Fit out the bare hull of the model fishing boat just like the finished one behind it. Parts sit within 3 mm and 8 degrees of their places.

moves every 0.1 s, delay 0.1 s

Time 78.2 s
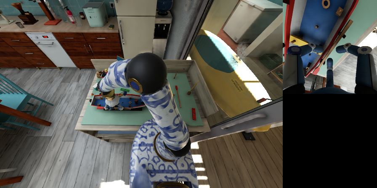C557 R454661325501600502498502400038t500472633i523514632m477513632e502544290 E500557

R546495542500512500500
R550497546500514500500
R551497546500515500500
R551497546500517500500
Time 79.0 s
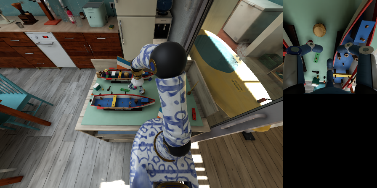C557 R495658363500600501454501411041t500471633i524514633m475514632e517544302 E500557

R550497546501520500500e509514523
R550497546501520500500e511516526
R551497546500520500500e513519528
R551498547500519500500
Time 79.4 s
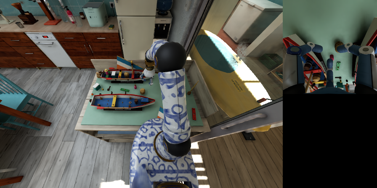C557 R516657383501600500430501429041t500471633i524514633m475514632e521550312 E500557

R551501547501518500500
R550504546501517500500
R550507545501516500500
R548514545501515500500
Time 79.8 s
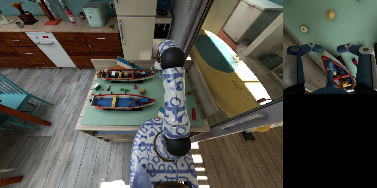C557 R538658403500600499414500450041t500471633i524514633m475514632e529562327 E500557

R545522542501513499500
R535531532501509499500
R523535522501505500500
R511530512
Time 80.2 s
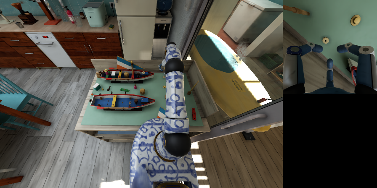C557 R555668419501600499406500465041t500471633i524514632m475514632e540584340 E500557

R504523506
R500512502
hold
hold
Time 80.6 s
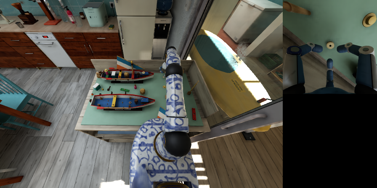C557 R557676421501600499406500465041t500471633i524514632m475514632e543594343 E500557

hold
R500500500
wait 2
R500510499t500502500i499499500m501500500
R500521498500501500500t500505498i496498498m504498498
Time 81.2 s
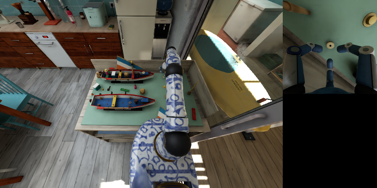C557 R557676421501600500406501465041t500471633i524514632m475514632e543594343 E500557

R500525498t500503500i498499500m502499500
R500521499t500501500i499499500m501499500
R500513500t500502499i497498499m503498499
Rt500499500i499499500m501499500
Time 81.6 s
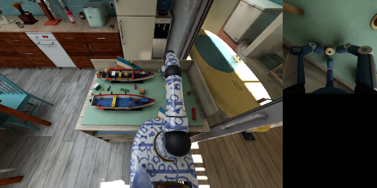C557 R557686420501600500406500466035t500475632i522513632m478513632e543598344 E500557

R500500500t500502499i496498499m504498499
Rt500499501i501501501m499501501
hold
R500500500m498501501
R500501500
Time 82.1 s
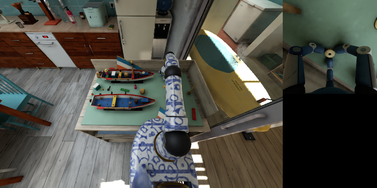C557 R557687420501600500406501466033t500475632i521512632m479513632e543599344 E500557

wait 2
Rt500503500i498499500m502499500
Rt500506500i496498500m504498500
R501501500
Rt500504500i496497500m504498500
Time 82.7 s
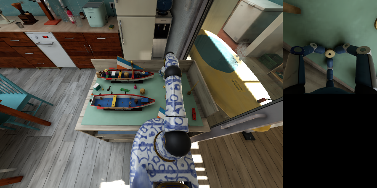C557 R557687421501600500406501466029t500478632i519512632m480512632e543599344 E500557

Rt500503500i496497500m504497500
hold
Rt500501500i499499500m501499500
Rt500500499i498499499m502499499
Rt500501498i497498498m503498498
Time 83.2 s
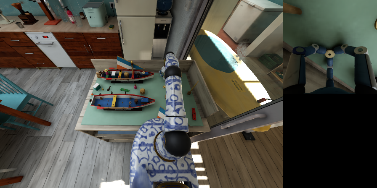C557 R557687421501600500406501466022t500481633i517510633m483510633e543599344 E500557

Rt500502499i496498498m504498498
hold
R500501499
Rt500502499
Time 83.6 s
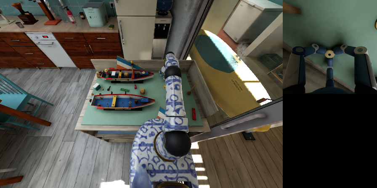C557 R557687421501600500406501466021t500481632i516509632m484509632e543599344 E500557

hold
R500499500
R499493497
R497486492500499500500
R491480478500497500500
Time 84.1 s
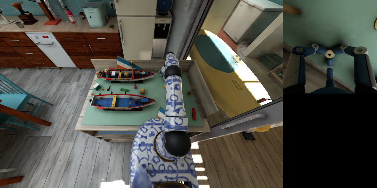C557 R557686420501600500406500466021t500481632i516509632m484509632e543597344 E500557

R485478463500496500500
R480478451499494500500
R478479445499492500500
R475480443499490500500
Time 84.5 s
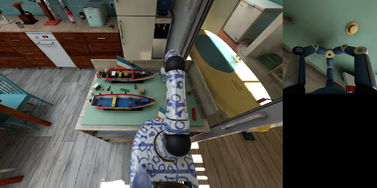C557 R552678406501600500408501461021t500481632i516509632m484509632e538575336 E500557

R473479443499489500500
R471479445499489500500e485459461
R468480446498489500500
R465480448498489500500
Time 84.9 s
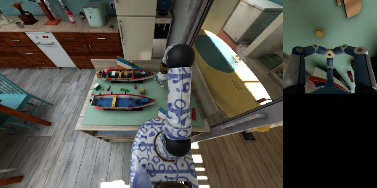C557 R541669382501600501415501447021t500481632i516509632m484509632e532554319 E500557

R462480450499488500500
R459480454499489501500
R456480456499489501500
R455481458498490500500
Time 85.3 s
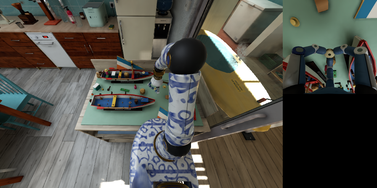C557 R525661361501600501425501434021t500481632i516509632m484509632e528541301 E500557

R455484460498492500500
R460493466499494500500
R467503473499495500500i497497498m503498498
R479510484
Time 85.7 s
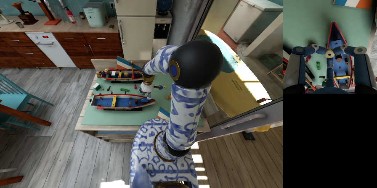C557 R507655344501600500434501425021t500481632i516509632m484509632e526536288 E500557

R490513493
R497509498
hold
hold
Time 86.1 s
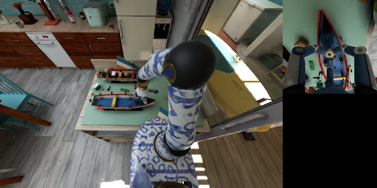C557 R501659339501600500435500424021t500481632i516509632m484509632e524536288 E500557

hold
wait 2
R501501500501500501500
R501503500m502497499
R500504500
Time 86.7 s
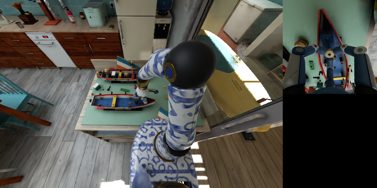C557 R501659339501600500435500424021t500481632i516509632m484509632e524536288 E500557

R499504500
R500504500
R500505500
R500505500
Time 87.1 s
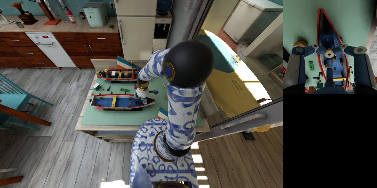C557 R501661339500600500435500424021t500481632i516508632m484508632e523537290 E500557

R500505500
R500504500
R500504500
R500505500
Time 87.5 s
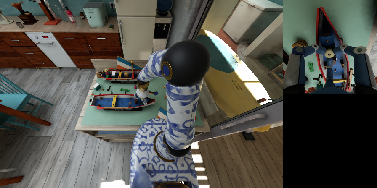C557 R501663339500600500435500424021t500481632i516508632m484508632e523538291 E500557

R500504500
hold
R500500500
hold
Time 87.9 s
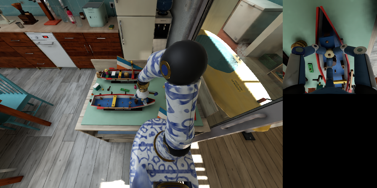C557 R501664340500600500435500424021t500481632i516508632m484508632e522538292 E500557

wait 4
Rt500501499i499499499m502499499
Rt500501500i499500500m501500500
Rt500499500i501500500m499500500
Rt500498500i501501500m498501500
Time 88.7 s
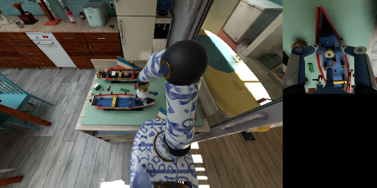C557 R501664340500600500435500424021t500480632i516509632m484509632e522538292 E500557

Rt500497500i502501500m498501500
Rt500497500i503501500m497501500
Rt500497500i503502500m498501500
Rt500497500i503502500m498501500
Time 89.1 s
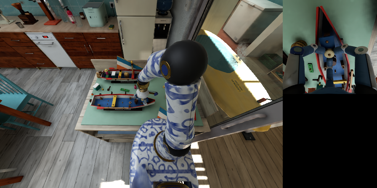C557 R501664340500600500435500424026t500478632i518510632m482510632e522538292 E500557

hold
Ri501500500
hold
Rt500501500
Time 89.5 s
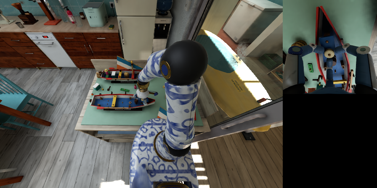C557 R501664340500600500435500424031t500475632i520511632m480511632e522538292 E500557

hold
Ri499500500
hold
R500496500t500495501i505503501m495503500
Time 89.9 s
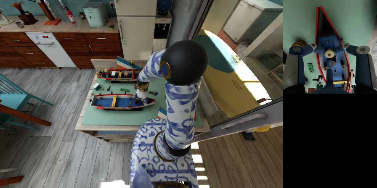C557 R501664339500600500435500424030t500476632i520511632m480511632e522538292 E500557

R500488500t500490503i510506503m491506502
R495483502501504500500
R484483506500512500500
R473488511499523501500m498502501
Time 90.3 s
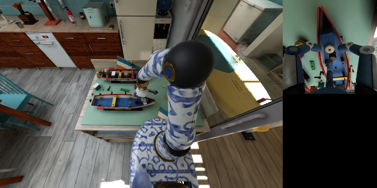C557 R499659340500600501432501427048t500467634i528516634m472515634e523537289 E500557

R465494515499535501500m499501501
R463498516499543500500
R465500517498546500500
R468500518499547501500
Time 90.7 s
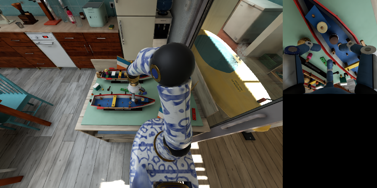C557 R485657346500600499404500472051t500466635i529517634m471517635e516539292 E500557

R472500519499547500500e474513509
R474500520499547500500e474515509
R476500523499547500500e476516510
R479500525499547500500e477518511
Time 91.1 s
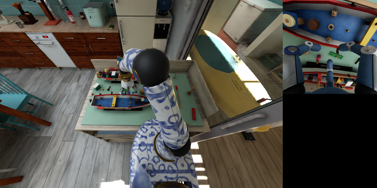C557 R473657355499600498408500540052t500466635i529517634m471517635e506545297 E500557

R482500527498547499500
R483501529498547499500
R485503531499547499500
R487509531499546499500
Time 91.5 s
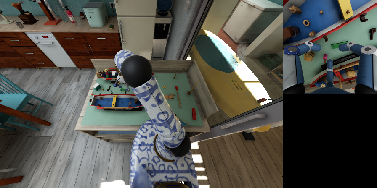C557 R465657366499600495455504589052t500466635i529517634m471517635e496554302 E500557

R488518530499544499500
R490528525499538499500
R493535517499529499500
R497534510500518500500
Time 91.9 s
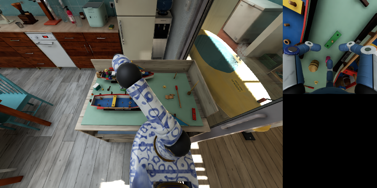C557 R460666378499600494514506599052t500466635i529517634m471517635e488568311 E500557

R500527505
R500517501501502501500
hold
R500501500
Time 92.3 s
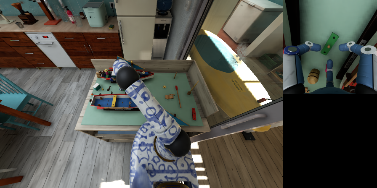C557 R459676379498600494525506597052t500466635i529517634m471517635e485575315 E500557

hold
hold
hold
R501510500t500502499i499500500e495507501
R502520501500500499500t500504499i496498499m504498499
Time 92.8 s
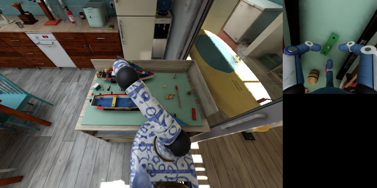C557 R459677380497600495525506597051t500466635i529517634m471517635e485575315 E500557

R502523501t500502498i498499498m502499497
R501520500t500501500i498499499m502499499
R501512500t500502499i496498499m503498499
R500504500t500500499i500500499m500500499
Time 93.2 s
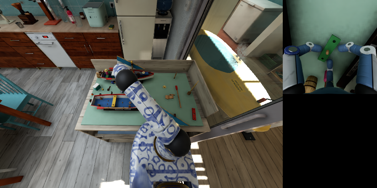C557 R460686380498600494525506597046t500469633i527515633m473516633e483580317 E500557

Rt500500499m500500499
Ri502501500
R500500500
hold
R500501500
hold
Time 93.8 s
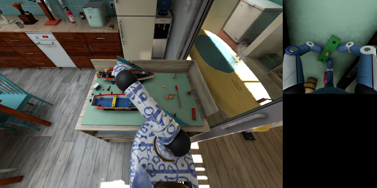C557 R460686380498600495525506597046t500469632i527515633m473515632e483581317 E500557

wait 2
Rt500503500i496498500m504498500
hold
Ri496498500m504498500
Rt500505500i496497500m504498500
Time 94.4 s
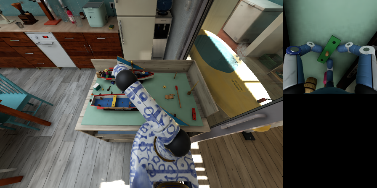C557 R460687380498600495525506597043t500471632i526515633m475514632e483581317 E500557

Rt500505500i496497500m504498500
Ri496497500m504498500
Rt500498500i499500500m504497500
Ri501500500m504497500
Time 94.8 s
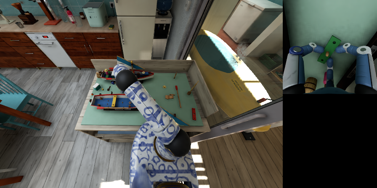C557 R460687380498600495525506597032t500475633i521512633m480512633e483581317 E500557

R500501500m504497500
Rt500502499i498499499m500499499
R500501500t500504499i495497498m502498498
R500502499
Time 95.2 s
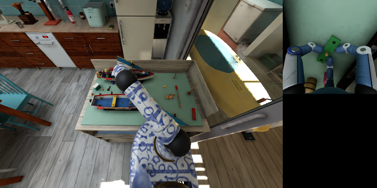C557 R460687380498600495525506597031t500473632i520512633m483510632e483581317 E500557

Rt500504499
R500500500i499498499
hold
Rm502497499
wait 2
R500491500
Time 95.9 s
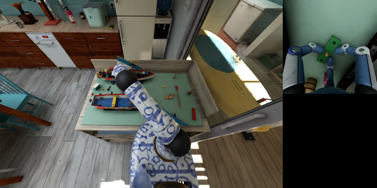C557 R460687380498600495525506597028t500475632i518511632m483511632e483581317 E500557

R500480500
R499464499
R498451499i500497500m501497499
R495441498500504500500
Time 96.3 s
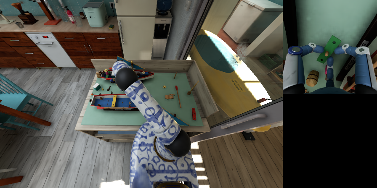C557 R460676380498600495525505597028t500474632i518511632m484511632e484577315 E500557

R492438496500509499500
R488444495500515499500
R484454494500519499500
R476468491499521500500
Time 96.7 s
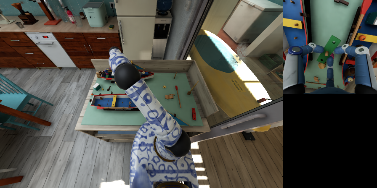C557 R455651378498600496541504591028t500474632i518511632m484511632e487567309 E500557

R469482488499522500500
R461500484500526500500i498499498m502498498e480511488
R456513479500531500500
R453521469500535500500
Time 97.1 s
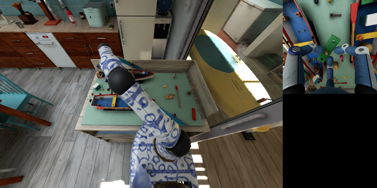C557 R441646372497600497570505571027t500475633i517510632m484510632e482568304 E500557

R455524460500538500500
R462524452500537501500
R469523449500534501500
R476521453500527501500
